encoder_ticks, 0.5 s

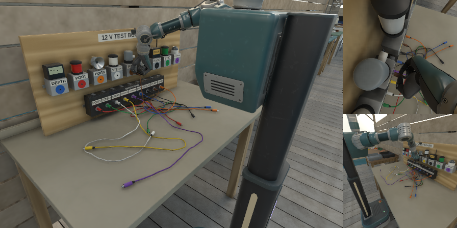R joints 102 38 -120 86 -98 65 -21, 655 -186 207, 41 43 -80, -9 -86 -51, 0, tips 16 37 106, 18 57 109, 7 45 63, -10 43 56, -22 42 51. Torso joints 756. Base. Camera -169 574 557, 53 -71 -46, -78 -62 5
3210,2484,685,3023,929,2791,1806,0,16,37,106,18,57,109,7,45,63,-10,43,56,-22,42,51,756,0,0,2048

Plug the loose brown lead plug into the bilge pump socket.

3204,2466,694,2982,940,2791,1782,0,22,65,83,26,26,81,7,45,63,-10,43,56,-22,42,51,756,0,0,2048
